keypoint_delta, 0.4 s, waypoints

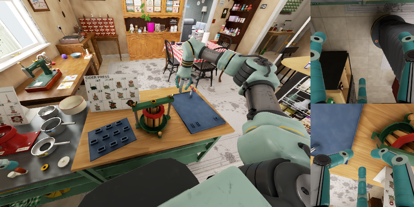R 177 384 560, 0 100 0, -99 1 -11, 41, tips 0 -28 147, 25 14 147, -25 14 147. L -434 308 32, 0 100 0, 74 0 68, 142, tips 0 82 147, 71 -41 147, -71 -41 147. Base. Head -22 43. Camera 672, 1 68 73, 100 -2 0

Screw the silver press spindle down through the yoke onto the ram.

R500500500504499500495499499t500500500i500500500m500500500 L499500499 B500494503
